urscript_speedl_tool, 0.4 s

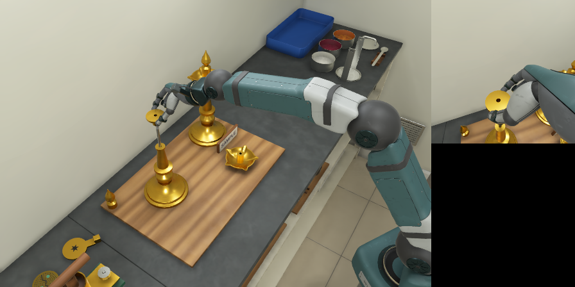R -163 694 813, -62 76 -19, -29 0 96, 30, tips 15 17 124, 15 78 125, 7 44 63. Base. Camera 1045, 0 71 71, 100 0 0

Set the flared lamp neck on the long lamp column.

speedl(in_tool([-0.015, -0.001, 0.019, 0.00, 0.00, 0.00]), a=5)
rq_move(217)
set_thumb([0.000, 0.000, 0.000])
set_index([0.000, 0.000, 0.000])
set_middle([0.000, 0.000, 0.000])
set_base([0.000, 0.000, 0.000])
